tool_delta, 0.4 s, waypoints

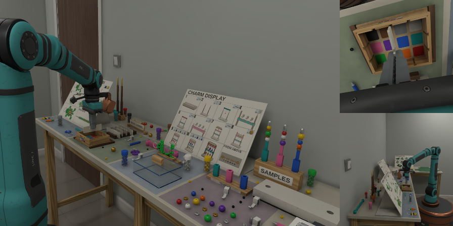R -352 358 1152, 0 100 0, -70 0 72, 2. Base. Camera 1233, 1 23 97, 100 -5 0

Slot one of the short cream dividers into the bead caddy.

R500500520500500500499
